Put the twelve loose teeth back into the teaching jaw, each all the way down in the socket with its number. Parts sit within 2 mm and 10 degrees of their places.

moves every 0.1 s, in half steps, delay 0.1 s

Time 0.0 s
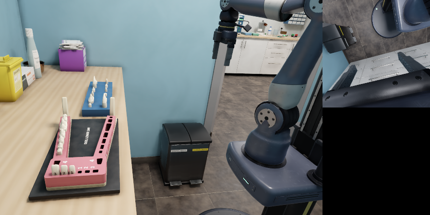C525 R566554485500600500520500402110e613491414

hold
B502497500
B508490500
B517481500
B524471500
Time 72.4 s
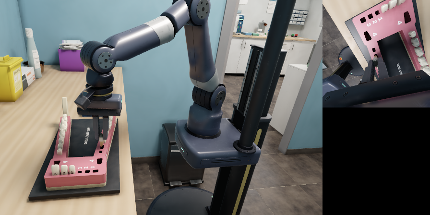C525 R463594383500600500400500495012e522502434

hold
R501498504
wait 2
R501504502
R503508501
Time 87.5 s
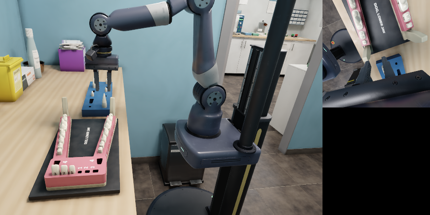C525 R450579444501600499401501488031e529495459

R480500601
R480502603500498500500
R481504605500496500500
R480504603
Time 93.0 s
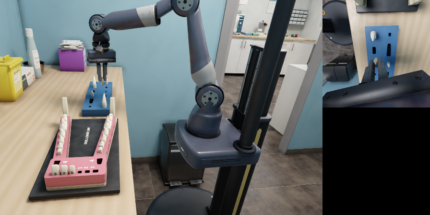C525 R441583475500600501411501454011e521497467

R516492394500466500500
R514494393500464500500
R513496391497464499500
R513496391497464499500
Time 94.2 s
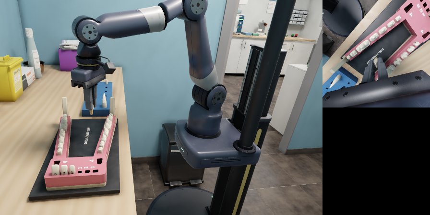C525 R449581405500600501471501404011e521500443

R514508393498464501500
R514508395498466501500
R514512395498468501500
R515518401498474501500
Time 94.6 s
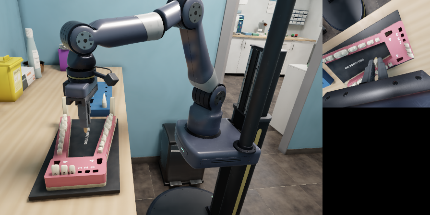C525 R453583378500600501502501400011e517506431

R513522408500480500500
R510526430500488500500
R507530455
R503528480
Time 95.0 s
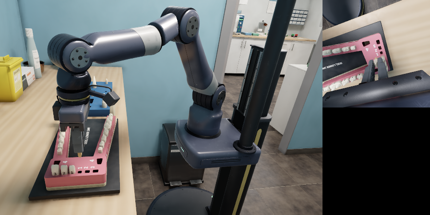C525 R455588358500600501517501402011e513515418

R502524493
R501512502
hold
R501498504
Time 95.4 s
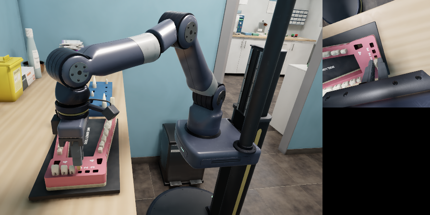C525 R456594355500600501517501402011e512517416

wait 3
R501498504
hold
R501498504
R501498504
hold
hold
R501500502
R503504501498498501500
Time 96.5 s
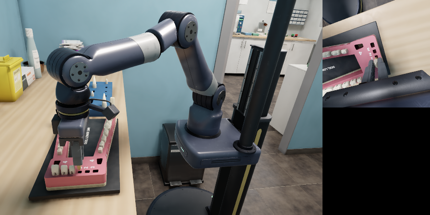C525 R456594355500600501517501402011e512517416

R503508501
R503510503
R501510504
R501508502
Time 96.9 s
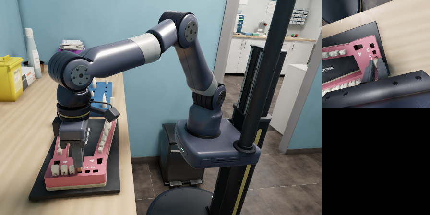C525 R456596355500600500518500402011e512517416

R501508502
R501510502
R501510502
R501510502
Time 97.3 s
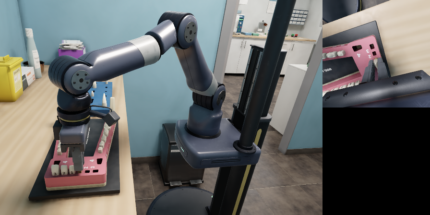C525 R456598355500600500518500402011e512517416

R503508501
R503508501
R501506502
hold
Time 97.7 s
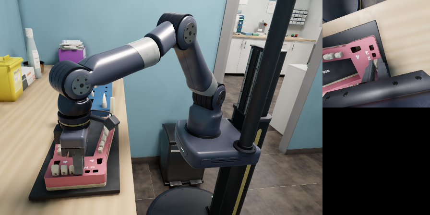C525 R456601355500600500518500402011e511518416

hold
R501500504500500500520
hold
hold
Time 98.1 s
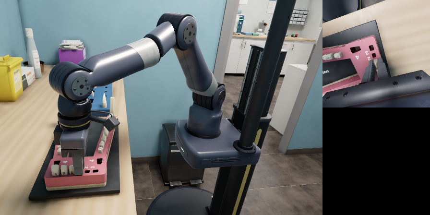C525 R456601355500600500518500402015e511518415

hold
hold
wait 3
R501482502
R501466504
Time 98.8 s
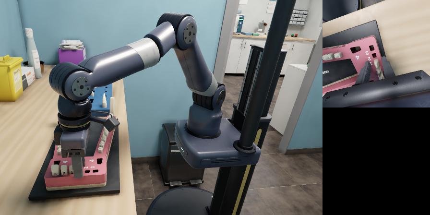C525 R456601355500600500518500402031e511518416

R499450515500502500500
R497442531500504500500
R488444560500512500500
R482456585500522500500
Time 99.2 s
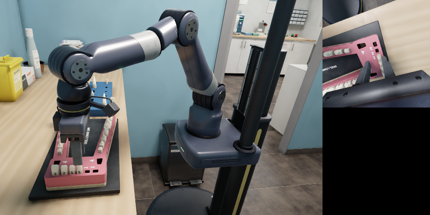C525 R455591358500600500517500401031e513515419

R480468597500530500500
R480476601500536500500
R479480604500538500500
R479484604500538500500
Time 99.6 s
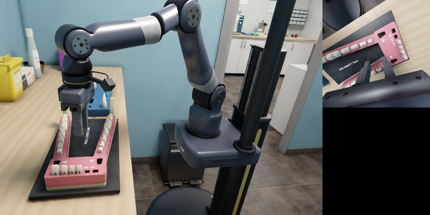C525 R451584375500600500499500400031e515507431

R479486604500538500500
R479490604500536500500
R477492606502538499500
R477492606502538499500
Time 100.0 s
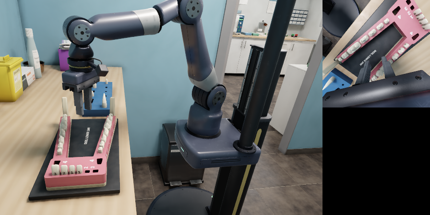C525 R446581401500600499467499406031e518502442

R479494604500538500500
R479496604500538500500
R477496605500538500500
R477498605503538501500
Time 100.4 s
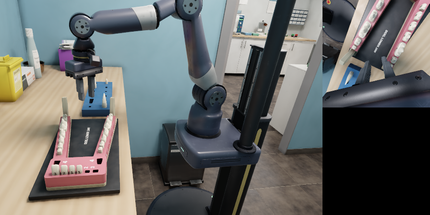C525 R440580424500600499441500419031e518500451

R479500606503538501500
R479500604500538500500
R479502604500538500500
R479504604500536500500
